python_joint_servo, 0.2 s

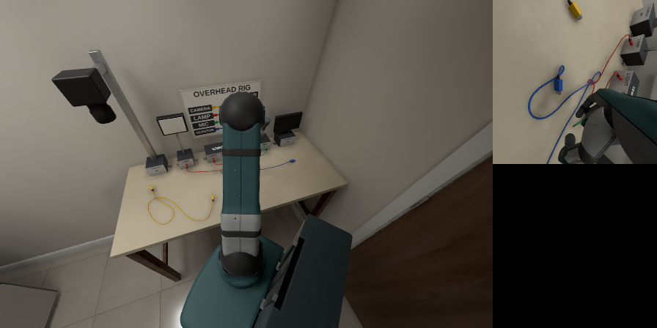R joints 60 28 124 0 -87, 273 -438 930, -35 -60 -72, 85 12 -51, 22, tips 16 21 106, 17 73 108, 6 43 74. Torso joints 677. Base. Head -59 47. Camera -19 104 1629, 36 -59 -73, -86 -52 0
arm.servo_j([1.050, 0.491, 2.164, 0.001, -1.520])
arm.gripper.move(0.022)
arm.move_thumb(0.016, 0.021, 0.106)
arm.move_index(0.017, 0.073, 0.108)
arm.move_middle(0.006, 0.043, 0.074)
torso.move(0.677)
base.move(0.000, 0.000, 0.000)
head.move(-1.027, 0.814)

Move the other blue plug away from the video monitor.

arm.servo_j([1.112, 0.528, 2.115, -0.011, -1.416])
arm.gripper.move(0.023)
arm.move_index(0.016, 0.073, 0.108)
arm.move_middle(0.006, 0.043, 0.075)
